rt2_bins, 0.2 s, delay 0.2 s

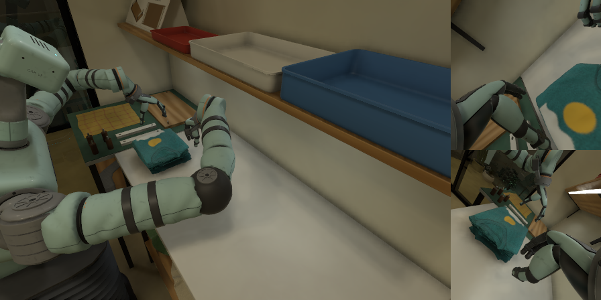R 574 12 129, 0 14 -99, 3 99 14, 28, tips 13 19 104, 18 59 105, 3 60 105. L 525 241 132, -1 0 -100, -100 -9 1, 81, tips 13 10 103, 18 -89 104, 3 -89 106. Base. Camera 239 -666 609, 47 67 -57, 82 -58 -1

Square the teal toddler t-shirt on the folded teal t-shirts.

0 128 128 128 128 128 128 168 128 128 128 128 128 128 128 128 128 128 120 119 128 127 133 0 128 128 128 128 128 128 128 128 128 128 128 128
